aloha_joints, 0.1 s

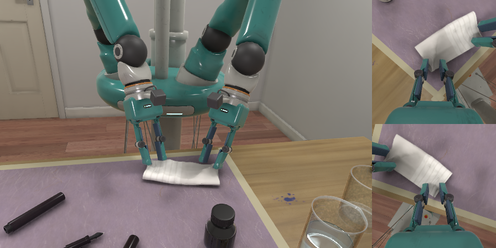R joints -23 52 95 -39 17 18, 582 55 25, 37 28 -88, 60 -80 0, 25. L joints 5 37 107 -6 13 -36, 577 184 26, 39 -26 -88, -55 -84 0, 25. Torso joints 440. Camera 1086 136 364, -89 -3 -45, -6 100 6
[0.086, 0.642, 1.863, -0.108, 0.233, -0.636, 0.26, -0.400, 0.908, 1.658, -0.678, 0.295, 0.317, 0.26, 0.440]

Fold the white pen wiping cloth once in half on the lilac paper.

[0.077, 0.583, 1.876, -0.104, 0.280, -0.633, 0.43, -0.412, 0.851, 1.681, -0.619, 0.327, 0.265, 0.43, 0.440]
